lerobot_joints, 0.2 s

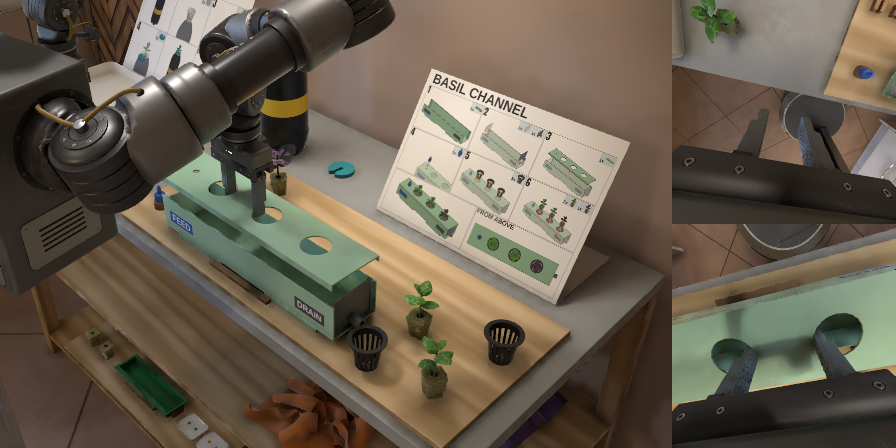R joints 112 23 -119 130 -62 4 -157, 403 -171 943, 0 1 -100, 18 98 1, 67. L joints 122 38 -120 136 -66 11 -7, 393 258 993, 0 0 -100, -17 -99 0, 38. Torso joints 728. Base. Camera -425 -947 1682, 67 47 -57, 58 -82 0
{"right_j1.pos": 112.3, "right_j2.pos": 22.9, "right_j3.pos": -118.8, "right_j4.pos": 130.2, "right_j5.pos": -61.7, "right_j6.pos": 3.8, "right_j7.pos": -157.0, "right_grip.pos": 61, "left_j1.pos": 121.8, "left_j2.pos": 38.5, "left_j3.pos": -120.2, "left_j4.pos": 136.2, "left_j5.pos": -66.0, "left_j6.pos": 10.7, "left_j7.pos": -6.5, "left_grip.pos": 34, "t1.pos": 727.7, "forward.pos": 0.0, "left.pos": 0.0, "turn_left.pos": 0.0}

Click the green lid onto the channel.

{"right_j1.pos": 110.3, "right_j2.pos": 22.4, "right_j3.pos": -119.7, "right_j4.pos": 129.5, "right_j5.pos": -61.7, "right_j6.pos": 1.5, "right_j7.pos": -157.5, "right_grip.pos": 48, "left_j1.pos": 121.8, "left_j2.pos": 38.4, "left_j3.pos": -120.3, "left_j4.pos": 136.1, "left_j5.pos": -66.0, "left_j6.pos": 10.7, "left_j7.pos": -6.6, "left_grip.pos": 34, "t1.pos": 727.7, "forward.pos": 0.2, "left.pos": 0.0, "turn_left.pos": 0.0}
